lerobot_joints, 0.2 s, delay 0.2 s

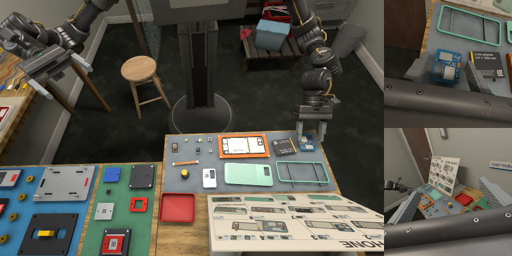R joints 7 51 28 119 -59 18 -112, 498 -366 345, 65 76 -7, 76 -65 2, 110. L joints 5 36 -4 108 -40 -47 -122, 565 372 33, 76 -9 -65, -11 -99 0, 66. Torso joints 754. Camera 874 -42 675, -52 -3 -85, 5 100 -6
{"right_j1.pos": 6.8, "right_j2.pos": 51.4, "right_j3.pos": 28.5, "right_j4.pos": 118.7, "right_j5.pos": -59.4, "right_j6.pos": 17.8, "right_j7.pos": -112.1, "right_grip.pos": 100, "left_j1.pos": 4.9, "left_j2.pos": 36.2, "left_j3.pos": -3.9, "left_j4.pos": 108.4, "left_j5.pos": -39.7, "left_j6.pos": -46.5, "left_j7.pos": -121.9, "left_grip.pos": 60, "t1.pos": 754.2}

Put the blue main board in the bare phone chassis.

{"right_j1.pos": 6.8, "right_j2.pos": 51.4, "right_j3.pos": 28.5, "right_j4.pos": 118.7, "right_j5.pos": -59.4, "right_j6.pos": 17.8, "right_j7.pos": -112.1, "right_grip.pos": 100, "left_j1.pos": 4.7, "left_j2.pos": 35.6, "left_j3.pos": -4.6, "left_j4.pos": 107.3, "left_j5.pos": -37.7, "left_j6.pos": -46.1, "left_j7.pos": -124.0, "left_grip.pos": 60, "t1.pos": 754.2}
